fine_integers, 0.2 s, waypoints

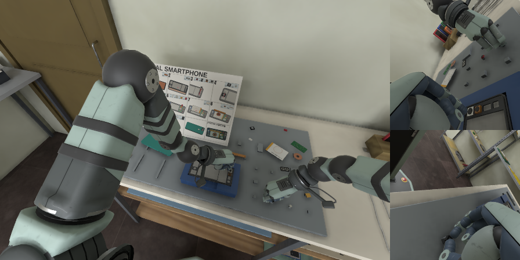R 439 -137 20, 0 1 -100, -49 87 1, 0, tips 15 30 90, 16 46 91, 6 37 59, -8 34 53. L 474 37 72, 17 -23 -96, -56 78 -28, 0, tips 18 -37 67, 15 -40 104, 5 -36 62, -8 -33 56. Base. Head 22 48. Camera 129 29 644, 62 25 -74, 37 -93 0
43908,-13673,2003,-7987,30363,114,0,1470,2972,9013,1559,4640,9128,573,3660,5932,-850,3360,5304,47408,3700,7207,-9359,28740,-4118,0,1752,-3719,6730,1456,-4032,10434,494,-3633,6238,-816,-3339,5608,0,0,0,3803,8348

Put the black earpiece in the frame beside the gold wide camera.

43897,-13659,1995,-7989,30359,110,0,1544,3476,8832,1652,4234,8975,573,3663,5682,-851,3357,5178,47410,3712,7194,-9357,28739,-4119,7,1764,-3727,6762,1390,-4082,10469,491,-3610,6247,-820,-3323,5626,-1,-1,2,3803,8348
